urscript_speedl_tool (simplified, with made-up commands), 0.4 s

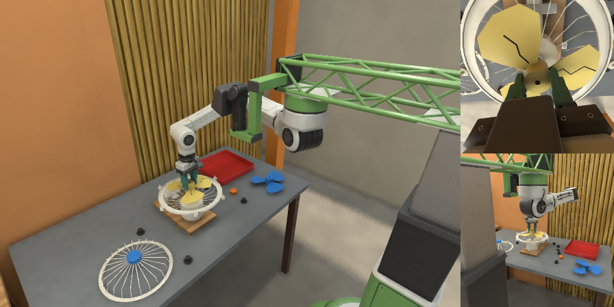R -183 673 963, 0 100 0, 59 0 81, 43. Base. Camera 873, 0 48 88, 100 1 0

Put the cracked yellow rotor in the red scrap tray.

speedl(in_tool([0.000, 0.007, -0.095, 0.00, 0.00, 0.01]), a=5)
rq_move(166)
set_base([0.000, 0.000, 0.000])
